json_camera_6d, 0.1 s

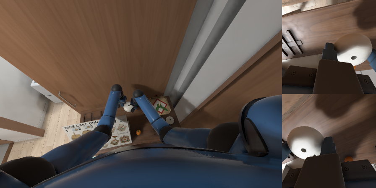R -47 117 916, -13 50 85, 98 21 2, 0. L -163 99 926, 5 60 80, 98 11 -14, 0. Base. Camera 956, 0 -52 -85
{"right": {"position": [-0.047, 0.117, 0.916], "rotation": [0.171, -0.837, 0.520, 0.977, 0.211, 0.019], "gripper": 0.000}, "left": {"position": [-0.163, 0.099, 0.926], "rotation": [0.175, -0.795, 0.581, 0.983, 0.111, -0.144], "gripper": 0.000}, "base": [0.000, 0.000, 0.000]}

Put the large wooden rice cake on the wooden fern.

{"right": {"position": [-0.004, 0.099, 0.900], "rotation": [0.093, -0.845, 0.526, 0.986, 0.150, 0.067], "gripper": 0.000}, "left": {"position": [-0.115, 0.091, 0.905], "rotation": [0.098, -0.805, 0.585, 0.993, 0.040, -0.111], "gripper": 0.000}, "base": [0.000, 0.000, 0.000]}
